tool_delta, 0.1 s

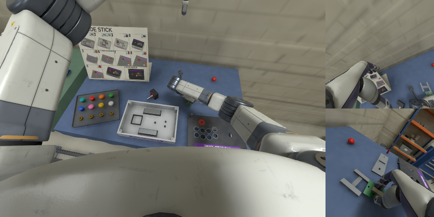R 187 703 449, 7 99 14, 98 -4 -21, 18, tips 15 30 125, 24 63 126, 6 63 126, -10 40 66, -21 39 59. L 65 186 509, 0 100 0, 5 0 -100, 96, tips 15 12 123, 21 -106 124, 4 -106 125, -13 -107 122, -28 -104 102. Base. Head -3 62. Camera 728, 0 88 47, 100 0 0

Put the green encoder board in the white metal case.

R500500500500500500491t500505500i500494500m500494500r500500500l500500500 L500500500 B500500500
